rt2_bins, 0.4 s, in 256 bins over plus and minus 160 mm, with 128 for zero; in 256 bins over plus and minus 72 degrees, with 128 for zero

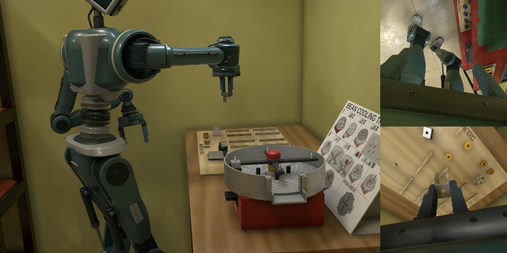R 537 -119 239, 0 -1 -100, -30 95 0, 23. L 228 157 36, 0 -24 -97, 44 -87 22, 110. Base. Camera -690 -1467 549, 59 77 -24, 79 -61 -5

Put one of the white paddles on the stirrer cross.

0 128 128 128 128 128 128 230 128 128 128 128 128 128 0 91 86 121
